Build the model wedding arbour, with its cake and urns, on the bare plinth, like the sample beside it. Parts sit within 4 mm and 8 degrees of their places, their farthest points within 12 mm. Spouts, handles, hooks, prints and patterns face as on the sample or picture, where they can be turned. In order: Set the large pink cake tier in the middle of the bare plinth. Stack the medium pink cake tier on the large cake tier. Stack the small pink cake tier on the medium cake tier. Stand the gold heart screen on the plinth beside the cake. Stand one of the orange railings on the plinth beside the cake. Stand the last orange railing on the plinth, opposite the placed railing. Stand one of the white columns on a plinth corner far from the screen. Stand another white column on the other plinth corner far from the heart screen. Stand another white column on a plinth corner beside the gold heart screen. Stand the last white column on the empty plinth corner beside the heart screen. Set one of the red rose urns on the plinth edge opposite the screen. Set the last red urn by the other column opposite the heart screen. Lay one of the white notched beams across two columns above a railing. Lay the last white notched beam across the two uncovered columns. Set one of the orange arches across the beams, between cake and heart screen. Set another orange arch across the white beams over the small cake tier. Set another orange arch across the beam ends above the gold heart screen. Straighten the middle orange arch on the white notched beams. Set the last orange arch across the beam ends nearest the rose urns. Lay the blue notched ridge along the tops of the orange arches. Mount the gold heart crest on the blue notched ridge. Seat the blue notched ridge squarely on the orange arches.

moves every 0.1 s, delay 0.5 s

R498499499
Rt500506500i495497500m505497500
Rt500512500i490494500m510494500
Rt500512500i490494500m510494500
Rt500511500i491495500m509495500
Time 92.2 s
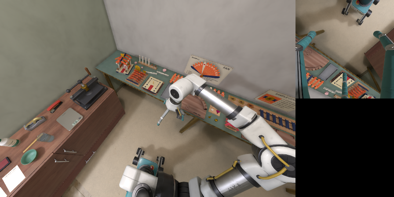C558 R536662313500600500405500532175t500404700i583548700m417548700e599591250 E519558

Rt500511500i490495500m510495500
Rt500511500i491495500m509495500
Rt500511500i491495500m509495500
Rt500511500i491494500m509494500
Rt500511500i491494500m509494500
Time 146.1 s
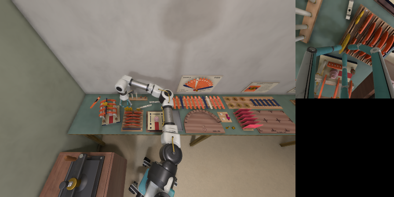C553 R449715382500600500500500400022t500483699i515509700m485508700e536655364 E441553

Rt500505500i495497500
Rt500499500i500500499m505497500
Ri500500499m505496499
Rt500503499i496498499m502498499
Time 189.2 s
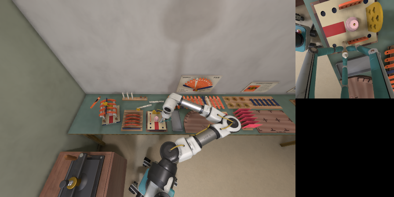C553 R537719346500600507570495571009t500490697i509506698m490507698e620646306 E441553

R499511500
hold
hold
R499505500
R499500499t500526489i465479481m534479482
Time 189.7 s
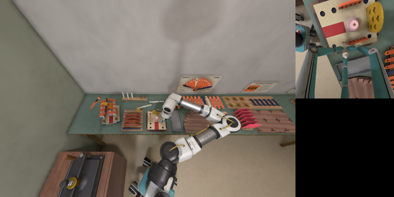C553 R537720347500600507570495571008t500490697i508506698m491507698e620646307 E441553

R499500499t500509497i487492495m512492495
R499500499t500499500i500501500m500501500
Ri501501500m500501500
Rt500499500i501501500m499501500
Rt500499500i501501500m499501500
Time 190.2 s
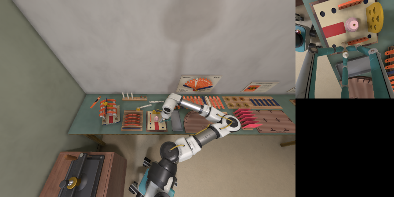C553 R537720347500600507570495571009t500490697i508506698m490507698e619646307 E441553

Rt500495500i505502500m496502500
Rt500491501i507503500m494502500
Rt500493502m495501501
Rt500497502
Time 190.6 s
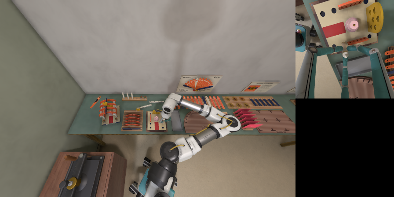C553 R537720346500600507570495571013t500488697i511507699m489509698e619645306 E441553

Ri501500501
hold
Rt500499500
hold
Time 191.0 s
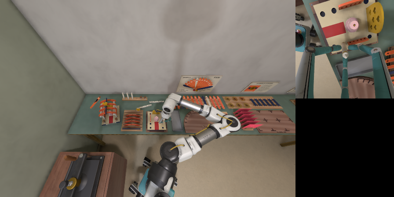C553 R537720346500600507570495571026t500481698i516510699m484511699e619645306 E441553

hold
R499491499
R499482499e500502501
R499470499e500500501
R499463499i499499499m501499500e499499502
R496464502t500501500i500500499m500499500e496497508
R490469508
R479478519i501500500m499500500
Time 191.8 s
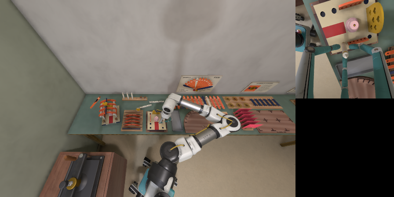C553 R537719345500600507570495571029t500478699i518511700m482511699e619645306 E441553

R469484530
R459490538
R454494543e459507560
R452497545e453513560
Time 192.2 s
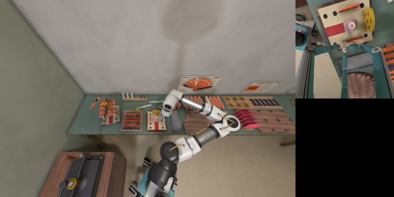C553 R536709346500600507570495571028t500479699i517510699m482510699e619645307 E441553

R451498546
R451499546
R451499546
R452499545
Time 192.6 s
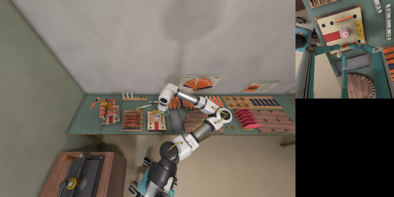C553 R527703355500600507570495571029t500479699i518510699m482510699e611644321 E441553

R452498545
R452498545
R451498545
R451499545500500500500
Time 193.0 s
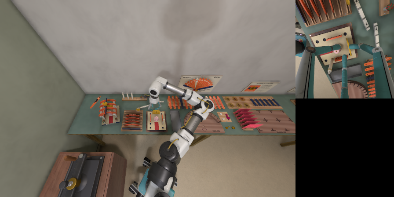C553 R511702370500600506570496571029t500479699i518510699m482510699e594649340 E441553

R452499545e435517521
R452498545e434509517
R452498545
R452499545
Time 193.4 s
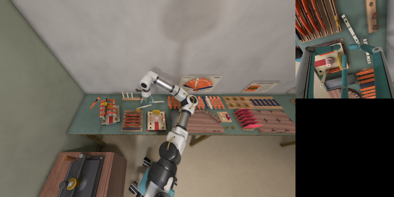C553 R495702386500600506570496571029t500479699i518510699m482510699e575658354 E441553

R453501545
R458504540
R465507534
R476510524
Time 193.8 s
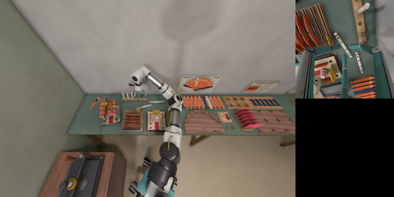C553 R478702401500600504570497571029t500479699i518510699m482510699e553665362 E441553

R486512515
R494509507
hold
hold
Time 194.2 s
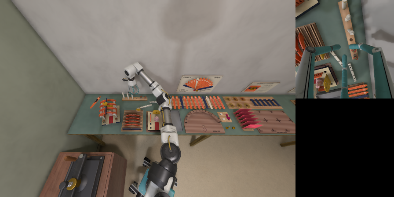C553 R463703416500600504570497571029t500479699i518510699m482510699e530663364 E441553

hold
hold
hold
hold
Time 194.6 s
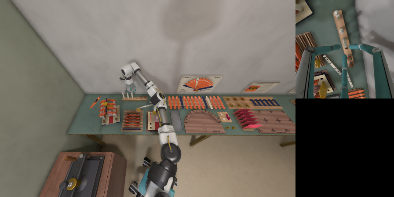C553 R456708423500600505570496571029t500479699i518510699m482510699e521662363 E441553

R501497498
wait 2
R501504499
R501511500501500500500
R501519500
R501522499
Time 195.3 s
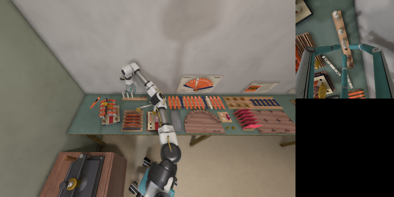C553 R456708423500600506570496571029t500479699i518510699m482510699e521662363 E441553

R501524498
R500522498t500502500i498500500m502499500
R501518498t500504500i497498500m504498500
R500513498t500504500m504498500
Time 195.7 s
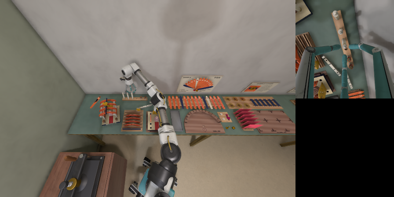C553 R456709424500600506570496571029t500479699i518510699m482510699e522663363 E441553

R501507498t500504500i497498500m504498500
Rt500504500i497498500m504498500
Rt500504500i497499500m504498500
Rt500504500i497499500m504498500
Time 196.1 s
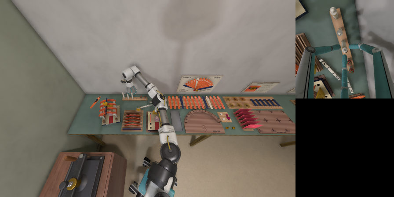C553 R456717424500600506570495571028t500480699i518510699m482510699e524667363 E441553

Rt500504500i497498500m504498500
Rt500501500i500499500m501499500
Rt500506497i492495496m509495496
Rt500512495i484491493m516491493
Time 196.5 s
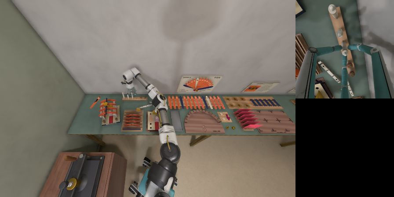C553 R456721424500600506570495571016t500486699i513507699m488507699e524668363 E441553

Rt500516493i479488491m520488490
Rt500515494
Rt500514495m519489491
hold
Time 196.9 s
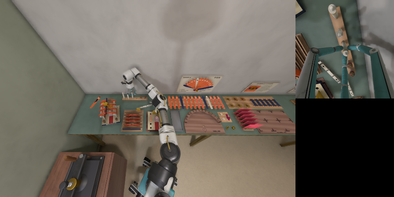C553 R456721424500600506570496571013t500488700i513508700m489506700e524668363 E441553

hold
R500492498
R501484498
R502476495
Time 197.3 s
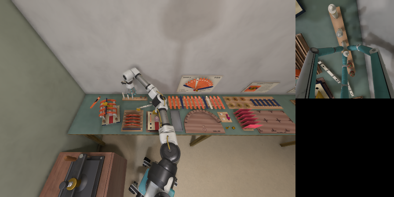C553 R456721424500600506570496571010t500490698i512507699m491505699e524668363 E441553

R505472490
R512470480
R519471469
R527473458
R532477450m520490491
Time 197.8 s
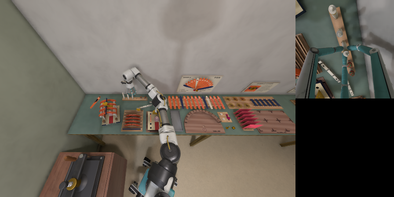C553 R456719424500600506570496571010t500490698i512507699m491505699e524667363 E441553

R534481445e552496496
R535483443
R536485442
R536486442
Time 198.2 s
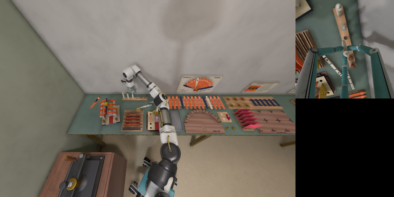C553 R459710419500600507570495571010t500490698i512507699m491505699e529665364 E441553

R536486442
R535485442
R535485442
R535485443
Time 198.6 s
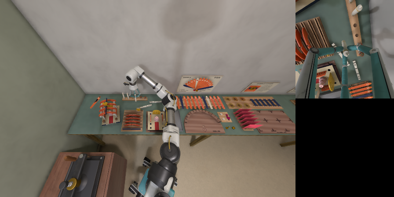C553 R471703400500600508570495571010t500490698i512507699m491505699e550664362 E441553

R536485443
R536486443
R535492443
R533498446
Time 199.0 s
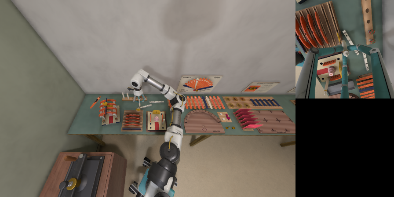C553 R482699384499600508570495571010t500490698i512507699m491505699e562662359 E441553

R528508454
R523516463
R516525472
R511531480
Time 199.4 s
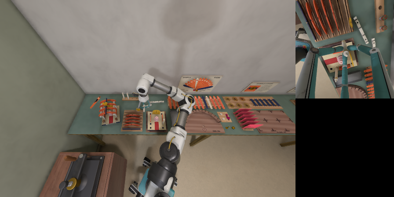C553 R494695365500600508570495571010t500490698i512507699m491505699e576657354 E441553

R507535486
R505536491
R503532495e510498490
R502524497
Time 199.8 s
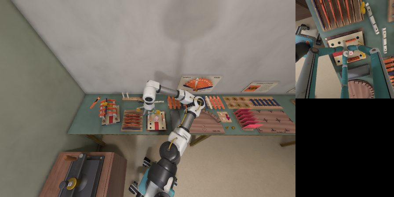C553 R504698349500600508570495571010t500490698i512507699m491505699e590651344 E441553

R500514498500500500500
hold
R500501499
hold
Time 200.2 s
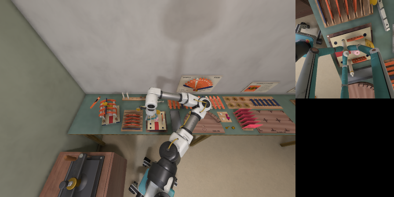C553 R507708345500600507570495571010t500490698i512507699m491505699e594649341 E441553

hold
Rt500513496i479487491m520490491
hold
hold
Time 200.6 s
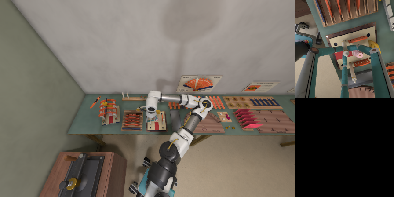C553 R507715344500600507570495571010t500490698i512507699m491505699e596649340 E441553

R499499499
hold
hold
hold
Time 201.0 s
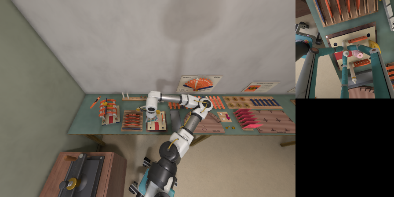C553 R507715344500600507570495571010t500489698i512507699m491505699e596649339 E441553

hold
hold
hold
hold
hold
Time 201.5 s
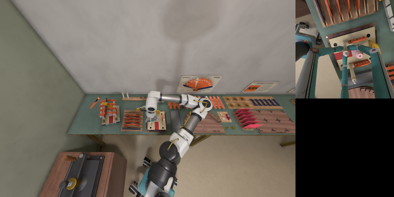C553 R507715344500600507570495571010t500489699i512507699m491505699e595649340 E441553

R502499499
R503501499
R503502499
R502503498
R501503498
R500504498
R500504498
R500506498
R500507499
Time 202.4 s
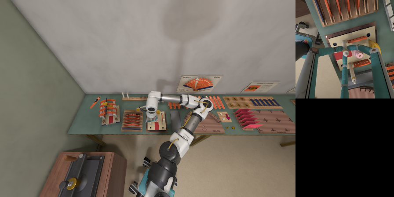C553 R508716345500600507570495571010t500489699i512507699m491505699e596649339 E441553

R500508499
R500499499
Rt501513495i479489491m518490492
hold
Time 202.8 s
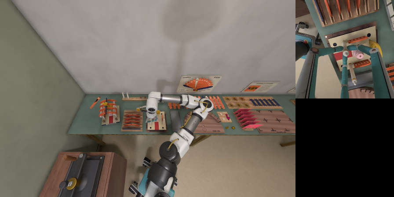C553 R508717345500600507570495571010t500489698i512507698m492505698e596649339 E441553

hold
hold
hold
R501501498
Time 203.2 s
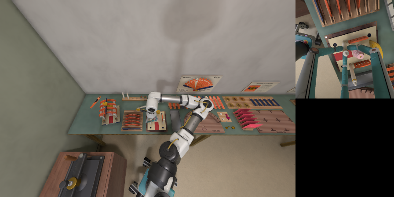C553 R508718345500600507570495571010t500489699i512506698m492505698e596649339 E441553

R501503498t501521492i469483485m528485487
R501506499t501525490i464480481m533482483
R500508499t501525489i464480480m533482482
R500509499t501525489
R500511499t501524490i465479481m534482482
Rt500525489i466479483m533481482
hold
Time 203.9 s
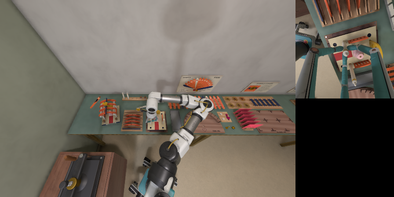C553 R508718345500600507570495571010t500490698i512507698m492505698e597649339 E441553

hold
R500510500t500530486i460476478m538478477
R500511500t500533484i456474474m542475473
R500512500t500534484m543475473
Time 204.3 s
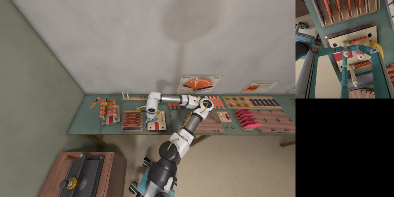C553 R508719345500600507570495571009t500491697i511508698m492505698e596649339 E441553

R500512499i455473473
R500511499
hold
hold
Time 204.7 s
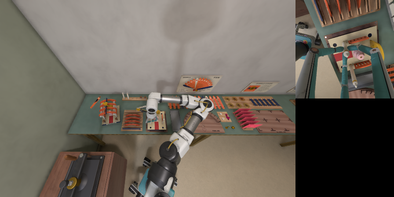C553 R508720346500600507570495571008t500492697i512508698m492505697e597648340 E441553

R499512499
R499514499
R499515498
hold
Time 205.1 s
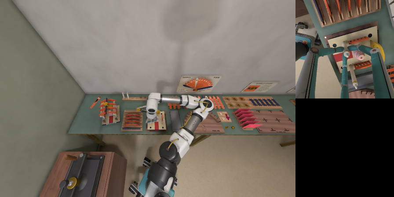C553 R508720346500600507571495571008t500492697i511508698m492505697e597648340 E441553

R500514499
hold
hold
R500507500
R500501500t500525489i465478482m533480482
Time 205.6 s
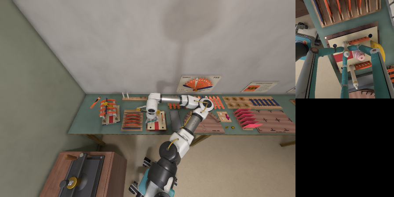C553 R507720346500600508571495571008t500492696i512508698m492505697e596649341 E441553

R500500500t500509497i487492496m512493496
R500501499t500500499i500501500m500501500
Rt500499500i501501500m500501500
Ri501501500m499501500
Rt500499500i501501500m499501500
Rt500495500i504502500m495503500
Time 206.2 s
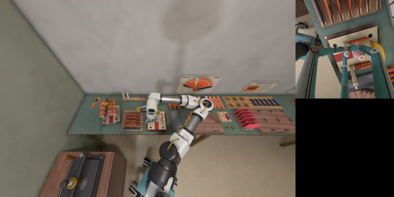C553 R508720345500600507571495571008t500492697i512508698m492505697e597648340 E441553

Rt500491502i506502501m493504501
Rt500492502i504501501
Rt500495502i501499501m496502501
Rt500498501
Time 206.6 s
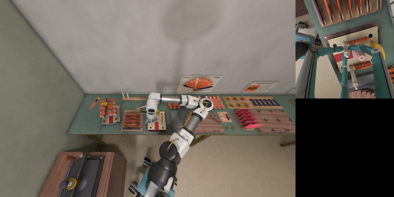C553 R508720345500600507570495571014t500490697i514510699m490506698e596648339 E441553

hold
Rt500499500
hold
hold
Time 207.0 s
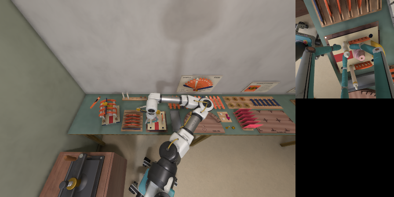C553 R508720344500600507570495571029t500480699i519511700m482511699e596648339 E441553

R500491499
R500481499
R500469499
R500462499i499499499
R496463503i499500500
R492469508
R482478521
R473484532
